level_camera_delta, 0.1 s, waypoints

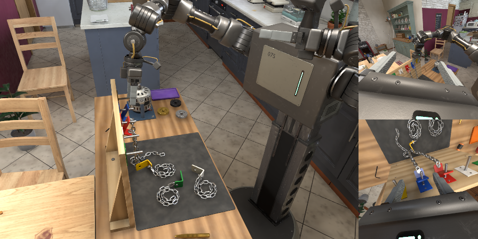R -168 539 855, -11 96 -26, 28 -22 -93, 74. L 238 236 685, -86 7 50, 49 33 81, 110. Base. Camera 872, 1 60 80, 100 -2 0

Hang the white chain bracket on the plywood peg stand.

R582520486492418497500 L501500500 B500500500
